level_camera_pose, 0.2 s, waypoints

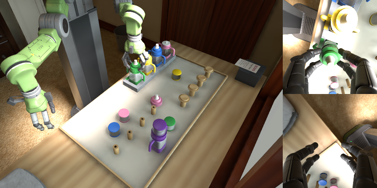R -374 637 477, 0 100 0, -23 0 97, 60, tips 19 -38 147, 18 38 146, -18 38 146, -18 -38 146. L -33 627 802, 0 100 0, 94 0 -34, 42, tips 19 28 146, 18 -29 146, -18 -27 146, -18 28 146. Base. Camera 760, 0 72 69, 100 0 0
R407659369500600500477500597060t500500500i500500500m500500500r500500500 L492657450500600500594500466042t500500500i500500500m500500500r500500500 B500500500

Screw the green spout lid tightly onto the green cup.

R407659369500600500477500597061i500501500r500499500 L492657450500600500571500429027t499490497i500518495m500515496r500484495
